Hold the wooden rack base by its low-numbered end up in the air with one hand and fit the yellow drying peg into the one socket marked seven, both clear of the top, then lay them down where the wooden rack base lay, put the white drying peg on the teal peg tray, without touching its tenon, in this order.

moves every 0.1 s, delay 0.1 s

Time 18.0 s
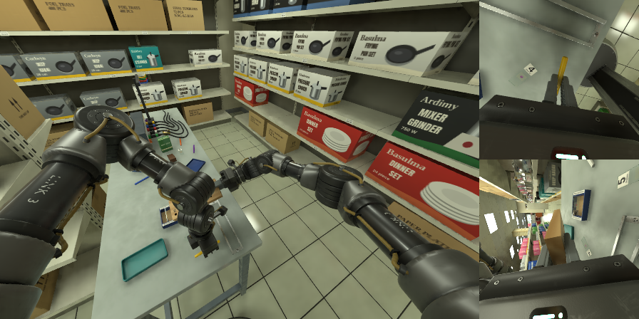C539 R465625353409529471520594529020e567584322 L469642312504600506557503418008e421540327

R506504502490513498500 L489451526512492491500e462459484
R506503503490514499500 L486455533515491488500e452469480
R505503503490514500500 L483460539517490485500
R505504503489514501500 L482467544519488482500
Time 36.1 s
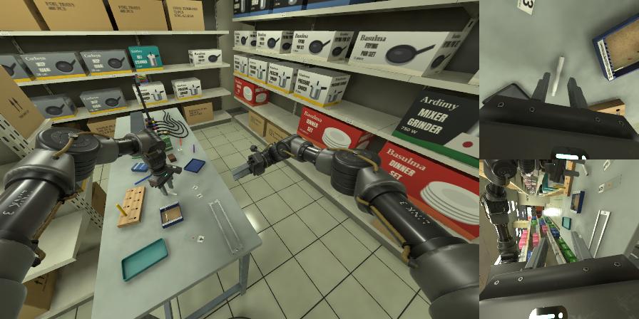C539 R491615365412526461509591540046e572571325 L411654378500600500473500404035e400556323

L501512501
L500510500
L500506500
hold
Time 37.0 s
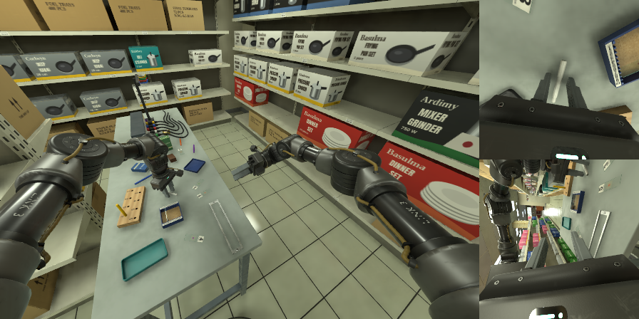C539 R491615365412526461509591540046e572571325 L411658378500600500473500404017e401559324

hold
hold
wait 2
L500487499
L500473497501499500500
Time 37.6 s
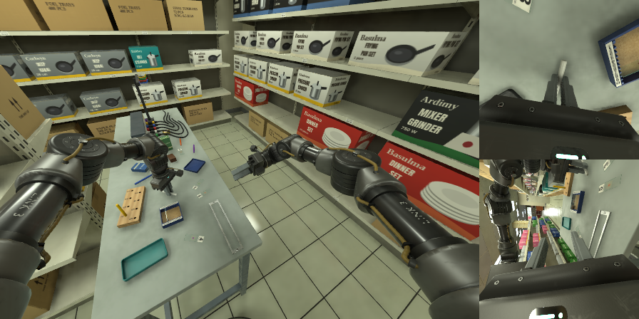C539 R491615365412526461509591540046e572571325 L411658378500600500473499404008e401558324

L501458491501497499500
L501451484500495499500
L501449476499492500500
L502452467499490500500e471465481
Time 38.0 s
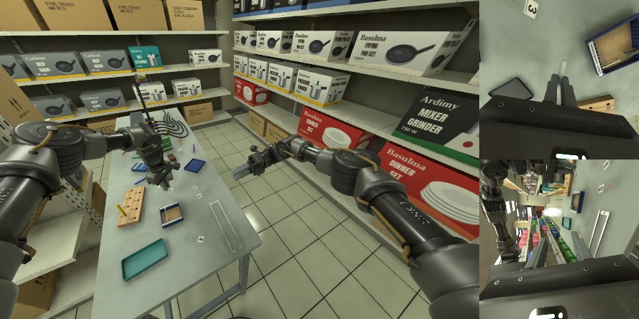C539 R491615365412526461509591540046e572571325 L412641374500600501478501402008e391545319

L503459459499487500500e468470477
L503467452499485500500e466478474
L503476447499483500500e468481473
L503483444499482499500e472483474
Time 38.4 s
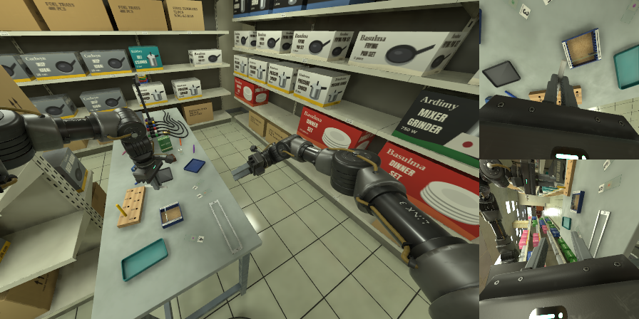C539 R491615365412526461509591540046e572571325 L413625357500600501497501400008e377535309

L504492442499481499500e475491476
L505501441498481499500e476500478
L504511443498481500500e478507482
L503519445499481500500e484512487
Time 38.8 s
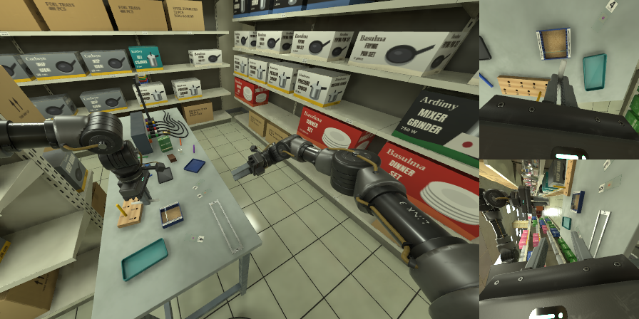C539 R491615365412526461509591540046e572571325 L414623334500600501523501403008e367533299

L503528449499482500500
L503536454499484499500
L503544462499486499500
L502548471500488500500
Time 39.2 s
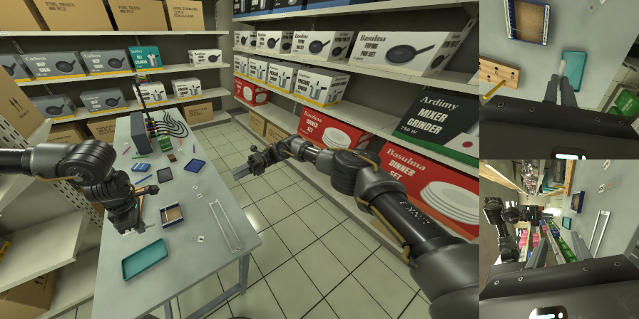C539 R491615365412526461509591540046e572571325 L415635314500600501546500411008e363543298

L502547481500492500500
L501542488500495500500
L501530494500497500500
L500518498500498500515
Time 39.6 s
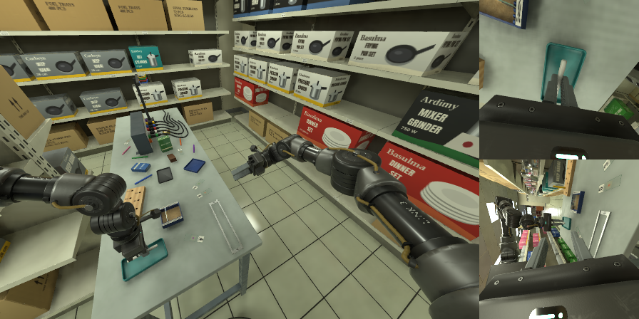C539 R491615365412526461509591540046e572571325 L416653306500600500555500417008e364556299

L500508500
L500503500
hold
hold
